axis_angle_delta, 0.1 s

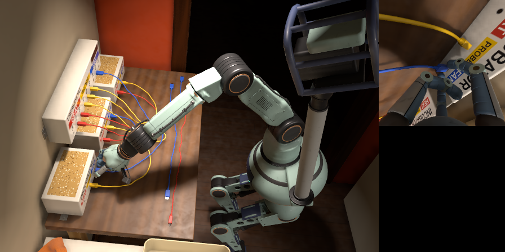R 619 203 35, 60 -2 -80, 80 6 60, 29, tips 0 27 97, 18 10 144, -18 9 143. Base. Camera 345 938 1129, -2 -67 -74, -100 -5 7

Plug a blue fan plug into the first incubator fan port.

position: -0.1 0.0 0.1; gripper: 3.3; thumb: 0.0 0.2 0.5; index: 0.1 0.2 0.3; middle: -0.2 0.2 0.3
base: 0.0 0.0 0.0
